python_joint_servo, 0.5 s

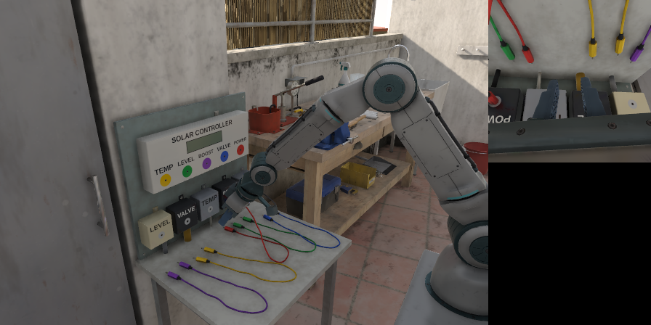R joints -16 30 -2 106 -18 10 23, 663 136 105, 56 7 -82, -14 99 -1, 28. Torso joints 474. Base. Camera 97 787 637, 56 -74 -38, -80 -59 -3
arm.servo_j([-0.274, 0.522, -0.034, 1.853, -0.310, 0.178, 0.394])
arm.gripper.move(0.028)
torso.move(0.474)
base.move(0.000, 0.000, 0.000)

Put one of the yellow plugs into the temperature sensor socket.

arm.servo_j([-0.346, 0.616, -0.058, 1.828, -0.321, 0.107, 0.406])
